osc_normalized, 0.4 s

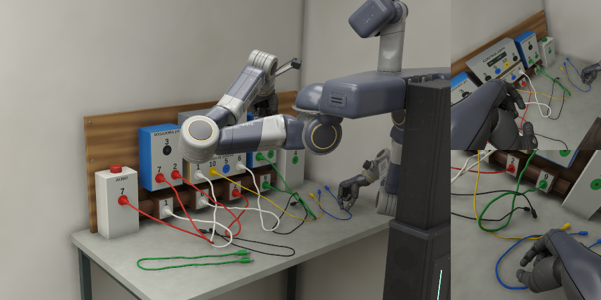R 408 -338 36, -7 33 -94, 98 20 0, 0, tips 15 37 124, 16 57 125, 6 44 74, -10 40 66, -22 39 59. L 341 108 429, -11 -32 -94, -91 41 -3, 13, tips 17 -27 106, 17 -67 108, 6 -43 74, -10 -40 66, -21 -39 60. Base. Camera -814 1216 769, 76 -60 -26, -62 -78 1

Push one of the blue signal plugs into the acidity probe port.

[-0.016, 0.085, -0.136, 0.000, 0.000, 0.000, 1.00, 0.001, 0.028, 0.000, 0.003, -0.022, 0.001, 0.000, 0.000, 0.000, 0.000, 0.000, 0.000, 0.000, 0.000, 0.000, 0.000, 0.000, 0.000, 0.000, 0.000, 0.000, 0.73, 0.000, 0.000, 0.000, 0.000, 0.000, 0.000, 0.000, 0.000, 0.000, 0.000, 0.000, 0.000, 0.000, 0.000, 0.000, 0.000, 0.000, 0.000]
